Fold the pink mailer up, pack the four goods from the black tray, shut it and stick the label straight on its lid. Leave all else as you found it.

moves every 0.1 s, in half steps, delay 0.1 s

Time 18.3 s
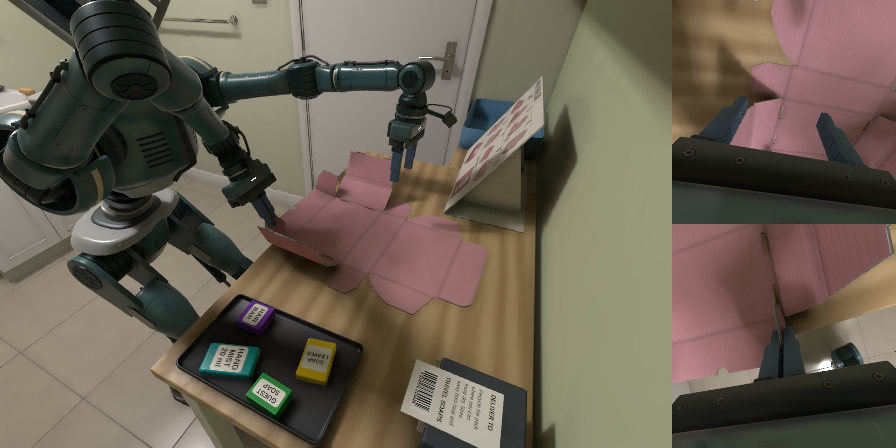C537 R460619401542588480447506415002e435522353 L536602426494600492448490415084e478559473

R522500488526496560500 L503540506502500498500
R522504486526496560500
R522508486528496558500
R520514486529498555500
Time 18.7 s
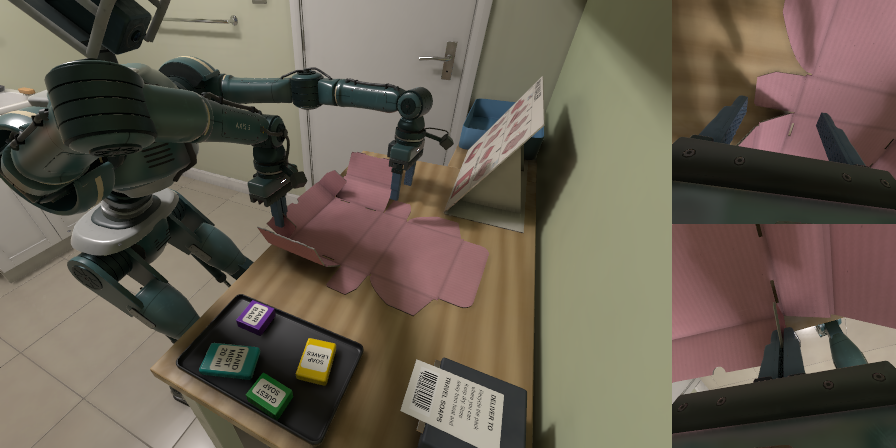C537 R464617399503600498448500414002e435534337 L538616428496600494448493415084e479564475

R520518486531500555500
R518522486531502553500
R516526489531502553500
R513528491531502553500
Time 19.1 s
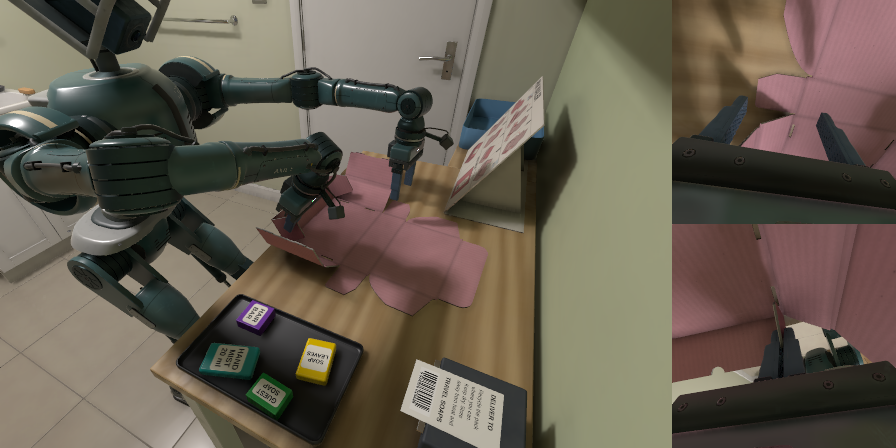C537 R470617396459588522451499413002e440551334 L538616428496600494448493415084e479564475

R511530492529502553520
R509524494519500537500e520560541
R509510494509500515540
R524464487495502485540
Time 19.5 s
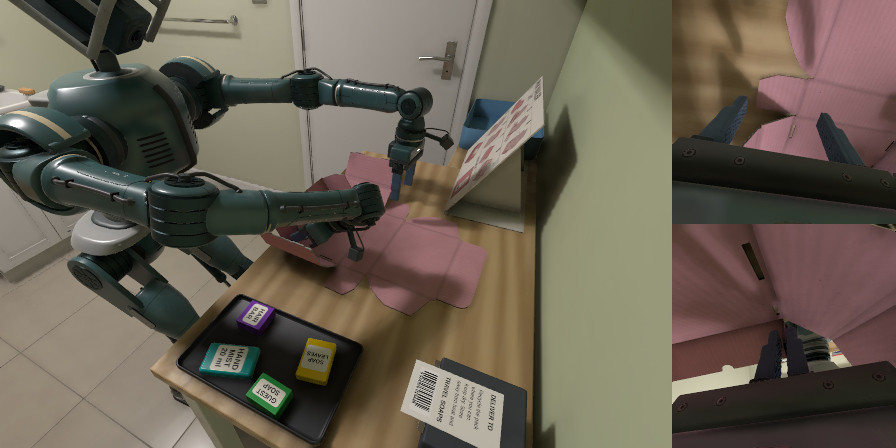C537 R473621394433564538451499413008e445568341 L538616428496600494448493415084e479564475

R539432480480504461540
R558420464473504446540
R572434449473504444540e476410482
R585462432473504444535e479432488
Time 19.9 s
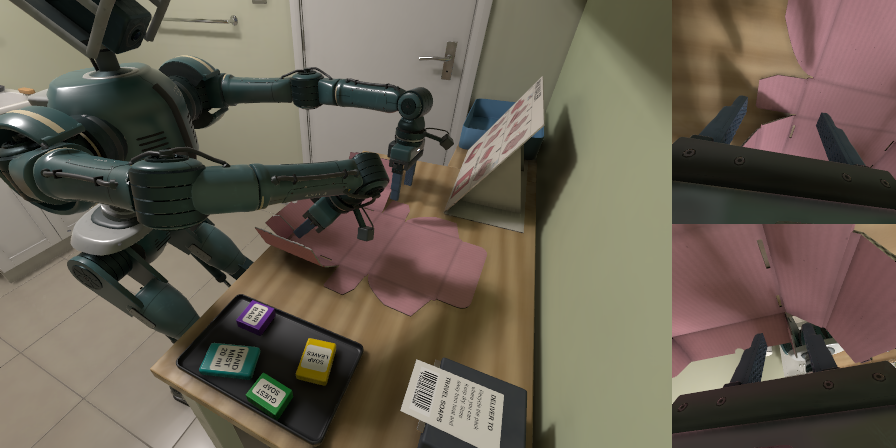C537 R479612390444576534450501414044e443556338 L538616428496600494448493415084e479564475

R589490422473504444500e478456482
R571528417473504444500e473474465
R545562420473504444500
R522556447480502461500
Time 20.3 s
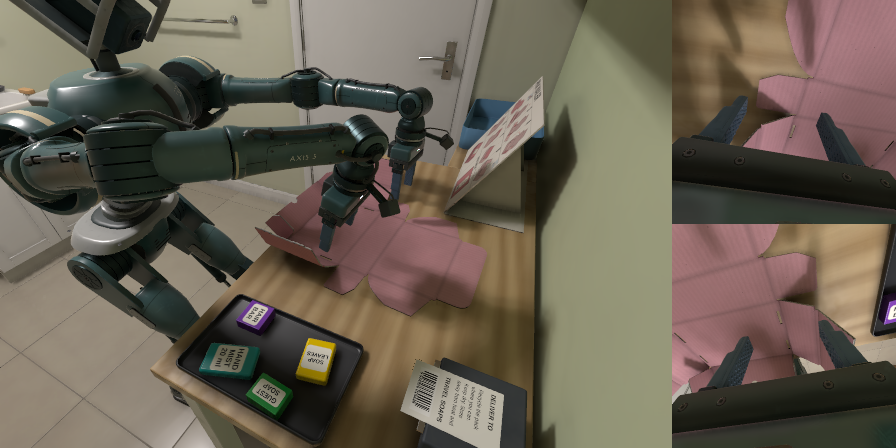C537 R497607374486598515448505415084e438545334 L538616428496600494448493415084e479564475

R508526478493500483500
hold
hold
R498502500
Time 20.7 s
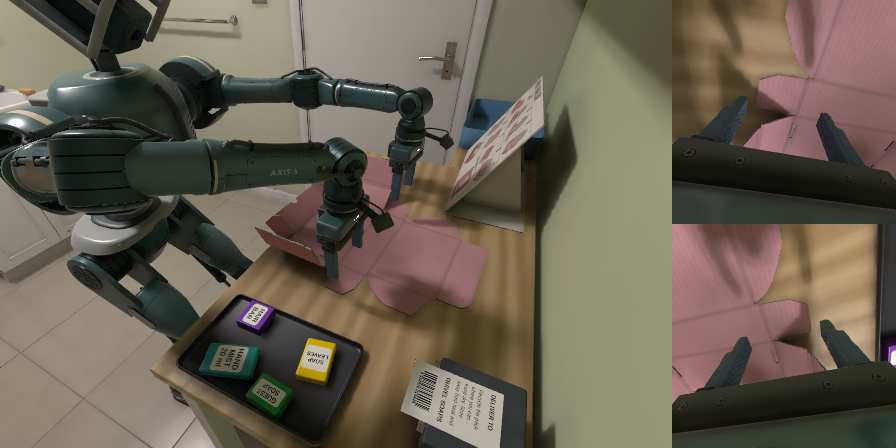C537 R500614367504600506448507415084e434545328 L538616428496600494448493415084e479564475

hold
hold
R498502502
hold
hold
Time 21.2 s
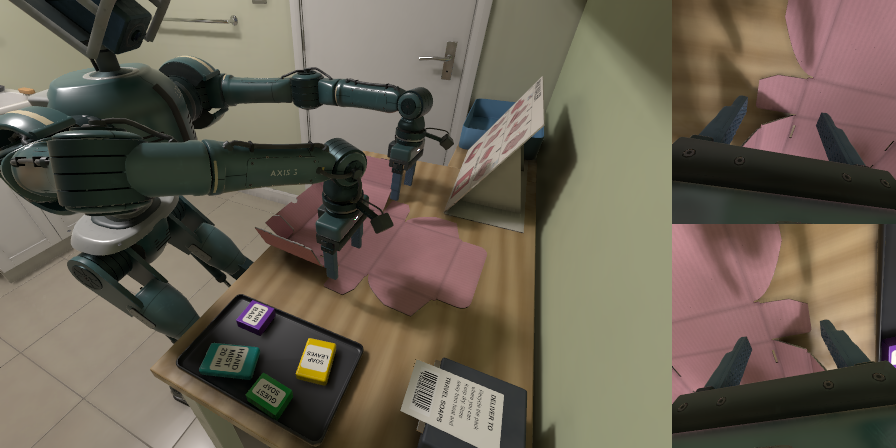C537 R500615367503600506448507415084e434545328 L538616428496600494448493415084e479564475

hold
R502546500 L502546500
R504588499 L504588497
R504586499e513536506 L504586497
R504548501 L500548498
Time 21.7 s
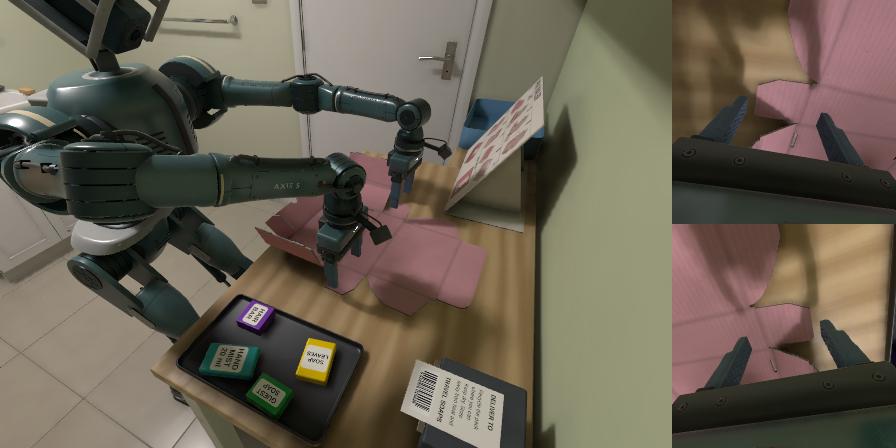C537 R500621367503600506448507415084e436550328 L538622428496600494448493415084e479569474

R504516507500500498500 L495516495
R507510513 L491508487
R507508515 L491504487
R507502513 L494500489e500494498
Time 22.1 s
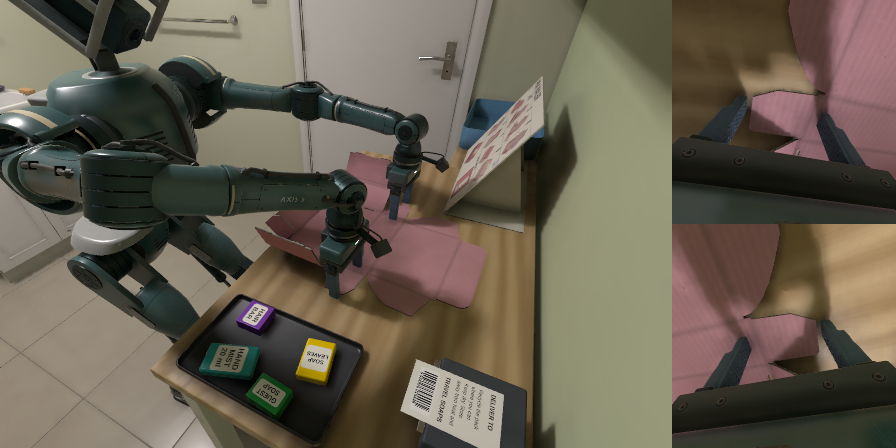C537 R501629367503600504448505415086e438551330 L538630427497600495448494415085e479572473

R506494511 L497492494e500490500
R504482509 L497480494e500488502
R506466511 L494466489e499480504
R509456515 L489458484e500476502
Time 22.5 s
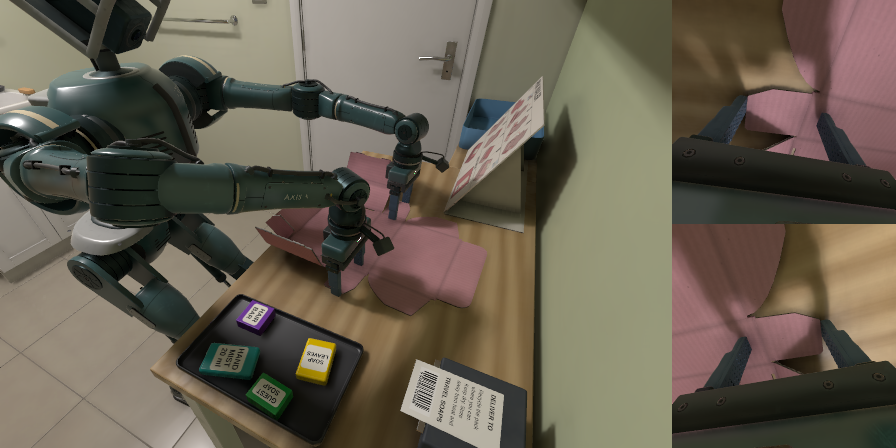C537 R502628368503600505448505415085e438551331 L538629426497600495448494415085e479570473

R512456522 L486456478e502478498
R513462524 L485464476
R504492507502500500500 L496496493498502500500
R491528485500500500500 L509530515500500500500
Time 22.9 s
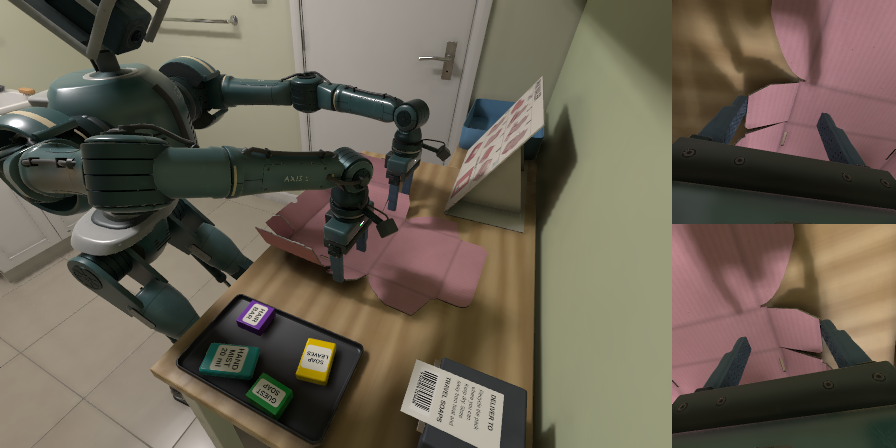C537 R503620370503600505448506415085e438548333 L536621424497600495448494415086e479566473

R486550478498500500500 L514552522502500500500
R486550482498500500500 L512550518504500499500
R495534497 L503534504
R506512509500500502490 L494512491500500500490
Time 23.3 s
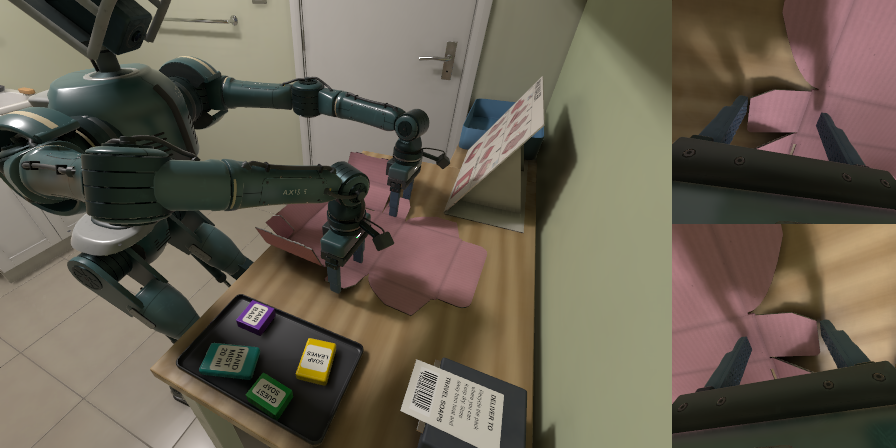C537 R501626368503600504448504415084e437551330 L538627427498600497448496415084e479570473

R509480513e507486515 L491480487
R506458511500500500477 L494458491500500500478
R512446522 L488448478496502501500
R518454531506500497480 L481456467494502503480
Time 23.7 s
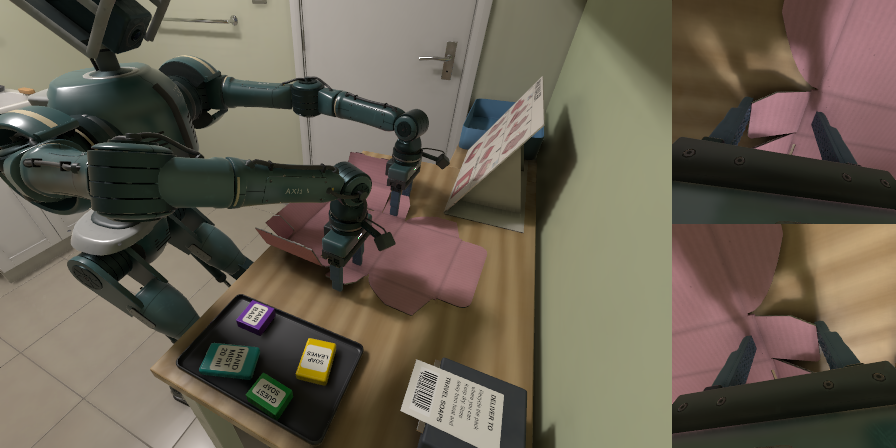C537 R502626368501600503447503415072e438549332 L538627427498600498448497415072e479568473

R524466540509500494500 L476466462491500506500
R527472542513500491484 L473472458487500509484
R525486542518500488500 L476486460484500511500
R524500540522500486500 L476502460478500512500
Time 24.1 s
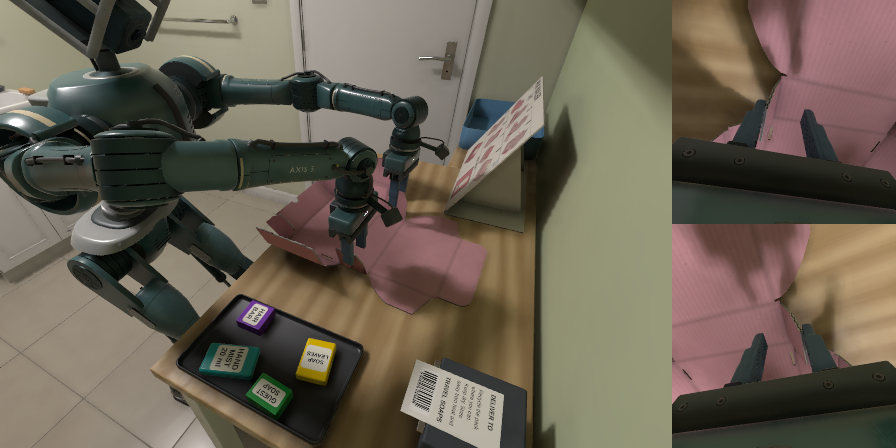C537 R506617375505600508448509415039e440548335 L533618419495600492448490415039e479565473

R524516540526500485500 L476516460474500515500
R524526540528500484500e497528486 L476524462473500518500
R519534533528500484500 L481532467473500518500
R515534524524500485500 L485536474474500515500
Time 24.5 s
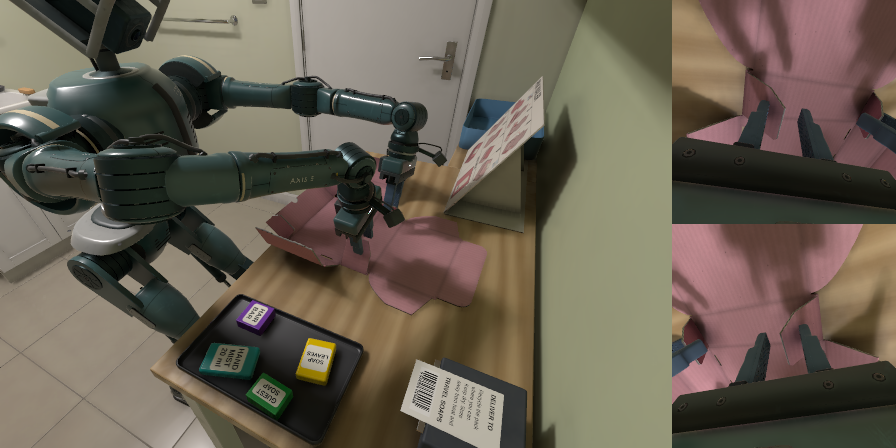C537 R511618383514596523450527418036e439552333 L529619412486596477449473418036e479570472

R509528515517500491500 L491528485
R506520509 L495520493494500503500
hold
R500502500498500500500 L500500500502500500500
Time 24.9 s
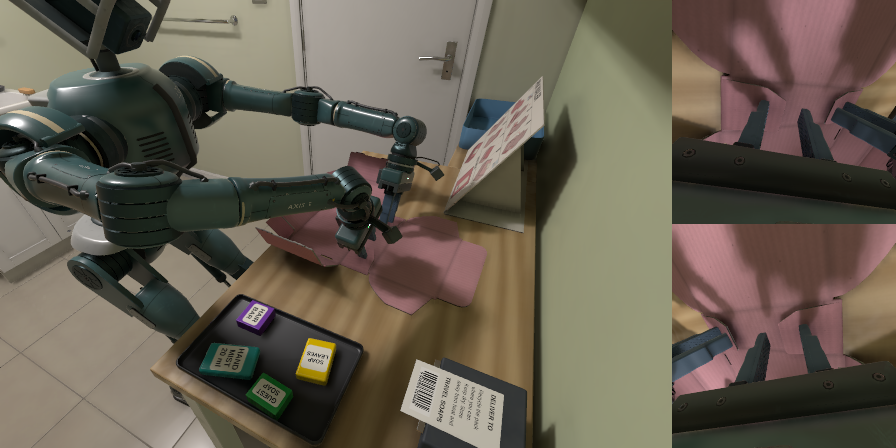C537 R514624387522591536453543423036e439558330 L526626407478591464452458423036e478575473

R494476491487500507500 L506472509513500493500
R488444480476500515512 L514442520522500486512e506448499
R481418467471500518500 L521420535529500482500
R476418460471500518500 L524418540529500482500
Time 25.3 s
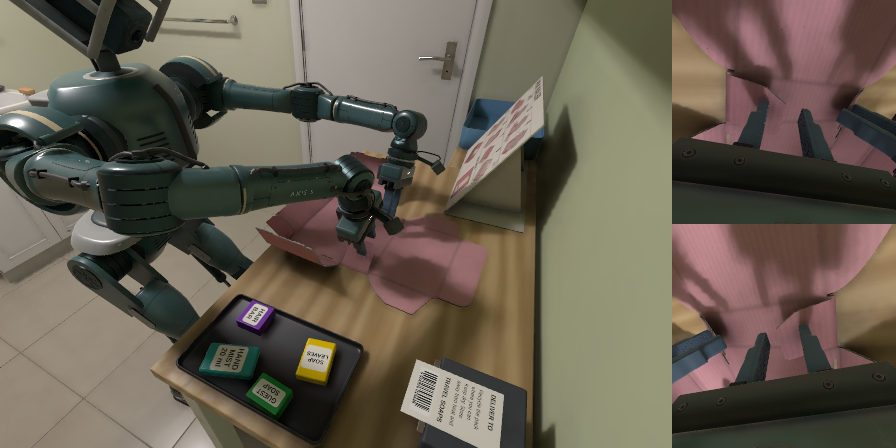C537 R512619386517594528451533420037e439553333 L527620409482594472451466420041e479570472

R484446471480500512500 L516446528520500488500
R494480489
hold
hold
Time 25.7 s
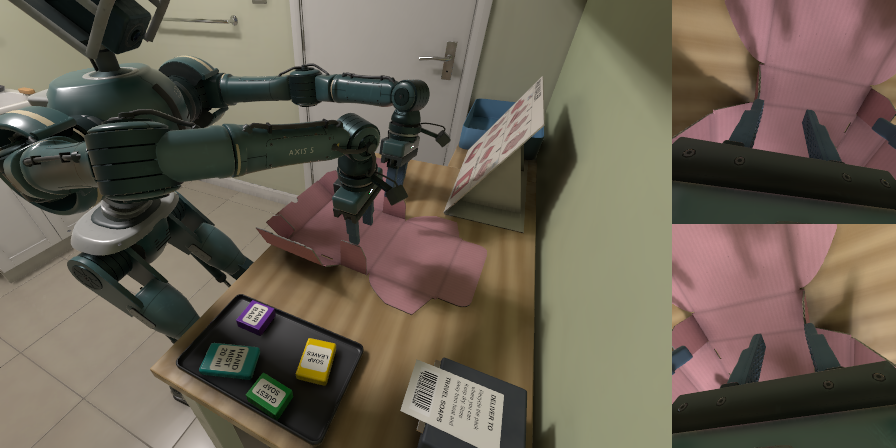C537 R509608380509598515449517416048e439546335 L530609415491599486448483416048e478562471

hold
R500500500 L500500500
hold
hold
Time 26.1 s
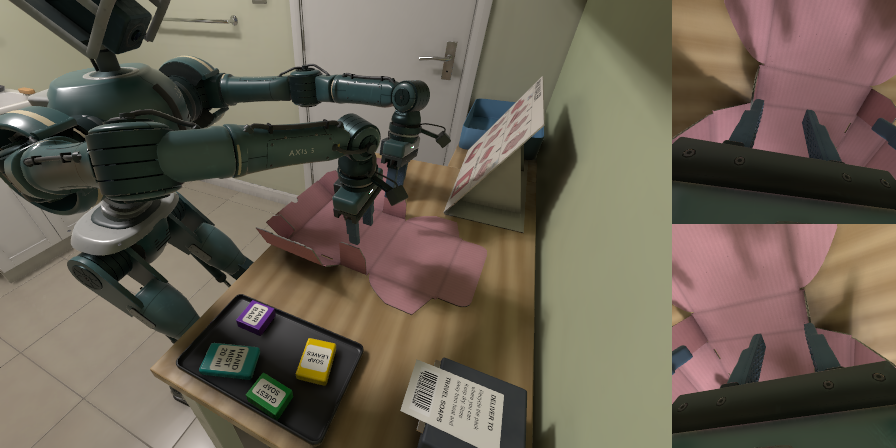C537 R509608380509598515449517416048e439546335 L530609415491599485448483416048e478562471

hold
hold
R502498500
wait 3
R500508478506498521484 L499496506502500502486
R498518458512496542500 L498492511505502503500
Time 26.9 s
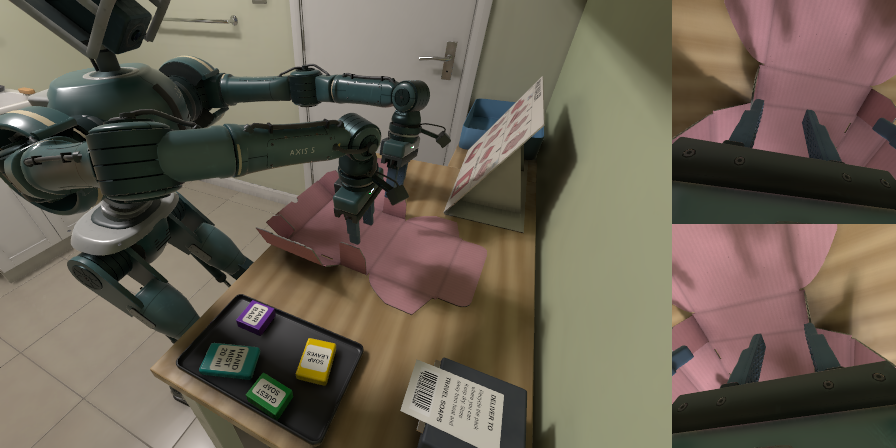C537 R509607380509598515449517416048e439546336 L530609415491599485448483416048e478562471

R491528463516494550500 L498492511507502503500
R482532483515494544500 L496494511507502503500
R481536496511496537482 L496494513506502501500
R480544504506498521500 L494494513507504503500
